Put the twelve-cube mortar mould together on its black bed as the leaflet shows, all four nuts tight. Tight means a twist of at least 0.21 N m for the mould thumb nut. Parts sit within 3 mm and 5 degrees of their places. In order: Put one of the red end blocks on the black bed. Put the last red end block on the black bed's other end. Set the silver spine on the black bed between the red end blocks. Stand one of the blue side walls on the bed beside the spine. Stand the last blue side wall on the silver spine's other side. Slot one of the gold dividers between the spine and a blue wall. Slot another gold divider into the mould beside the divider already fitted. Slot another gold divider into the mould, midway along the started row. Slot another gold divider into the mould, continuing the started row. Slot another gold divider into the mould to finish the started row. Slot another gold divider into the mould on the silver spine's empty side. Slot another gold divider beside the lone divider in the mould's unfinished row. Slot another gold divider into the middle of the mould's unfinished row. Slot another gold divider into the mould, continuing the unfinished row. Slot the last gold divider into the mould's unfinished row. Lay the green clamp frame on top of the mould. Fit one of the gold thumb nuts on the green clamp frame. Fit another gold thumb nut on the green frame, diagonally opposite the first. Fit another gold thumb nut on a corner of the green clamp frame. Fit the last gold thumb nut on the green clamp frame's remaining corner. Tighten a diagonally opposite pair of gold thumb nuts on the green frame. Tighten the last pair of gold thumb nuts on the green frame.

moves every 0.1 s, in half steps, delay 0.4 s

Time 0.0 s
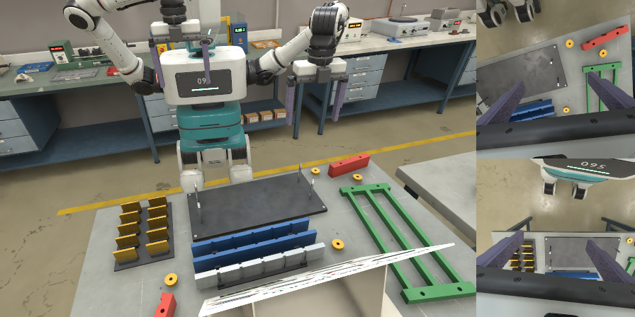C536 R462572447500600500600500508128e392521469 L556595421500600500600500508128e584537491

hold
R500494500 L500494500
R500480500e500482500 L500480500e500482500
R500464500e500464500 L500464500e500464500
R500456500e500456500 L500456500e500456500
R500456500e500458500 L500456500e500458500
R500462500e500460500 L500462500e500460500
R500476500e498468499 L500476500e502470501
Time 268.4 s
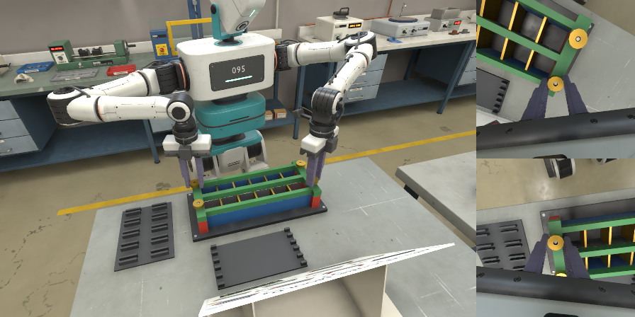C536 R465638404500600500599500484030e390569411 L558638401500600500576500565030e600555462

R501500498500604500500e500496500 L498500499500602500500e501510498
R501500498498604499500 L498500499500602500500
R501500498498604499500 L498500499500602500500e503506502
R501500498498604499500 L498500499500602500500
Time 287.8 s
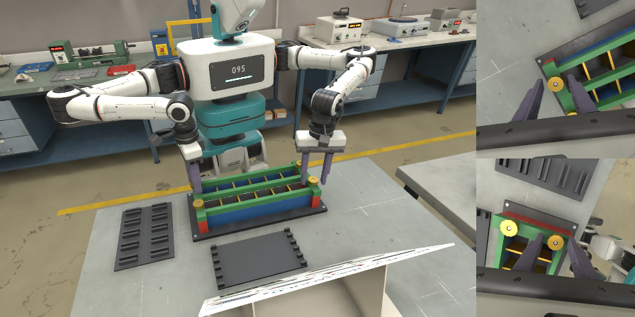C536 R465639404500600500461500592050e390569411 L558639401500600500400500508049e602566461

R486436485500504500500 L515436514500496500500
R473432473500508500500 L532430524500490500500e522462531
R457438458500512500500 L550438537500486500500
R446450445500516503500 L561450548500484500500
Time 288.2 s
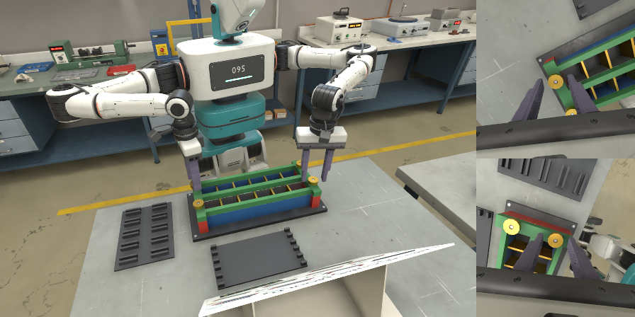C536 R465635404500600500461500592050e390567412 L558634401500600500400500508049e602564462

R439466438500516503500 L570466554500482500500
R436482435500516500500 L574482555503480500500
R438496436500518500500 L571496552503480500500e537500565
R443504443499516502500 L563504546503482500500
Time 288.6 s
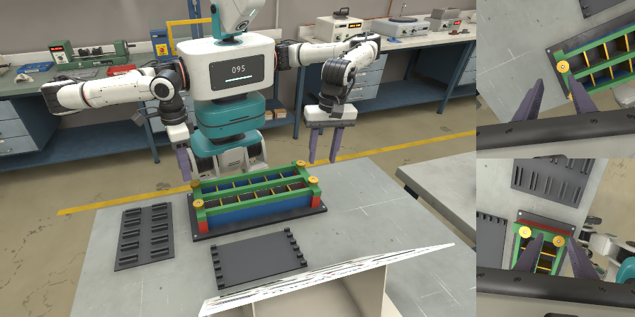C536 R459620398501600500467501594050e386564415 L565620407500600499400500501049e607557469

R458508456498510503500 L547508535502486501500
R475506474499506502500 L529506521500492500500
R490504487 L513502510
L503500502
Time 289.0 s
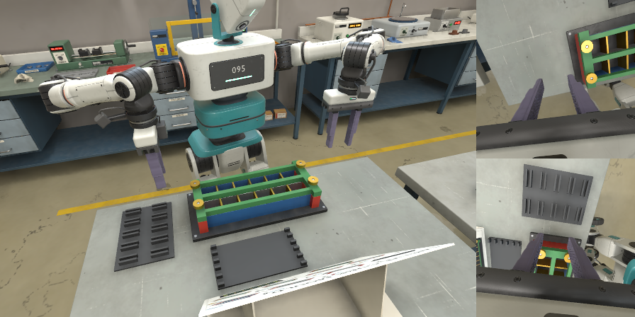C536 R445615384501600501479499598050e381566420 L580615419500600499401500487049e617556484

hold
R500500500
hold
hold
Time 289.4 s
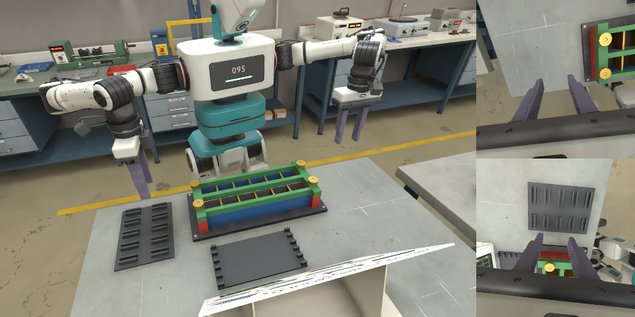C536 R439616377500600500485500599050e380567421 L587616424500600499402500480049e621558491

hold
hold
hold
hold
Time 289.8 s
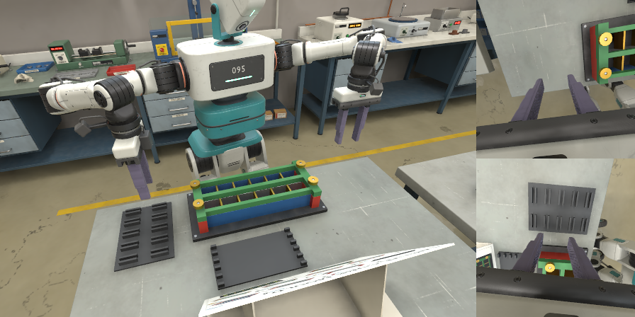C536 R439616377500600500485500599050e380567421 L588616424500600499402500480049e621558491

hold
hold
hold
hold
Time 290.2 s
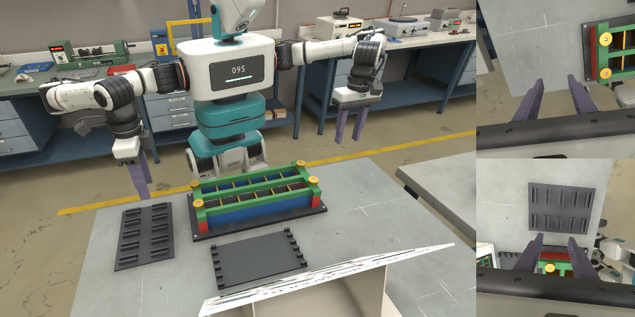C536 R439616377500600500485500599050e380567421 L588616424500600499402500480049e621558491

hold
hold
hold
hold
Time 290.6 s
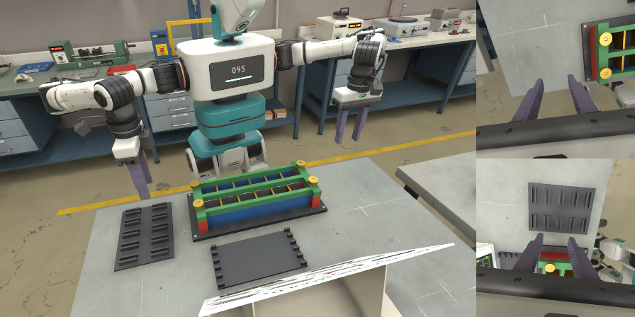C536 R439616377500600500485500599050e380567421 L588616424500600499402500480049e621558491

done
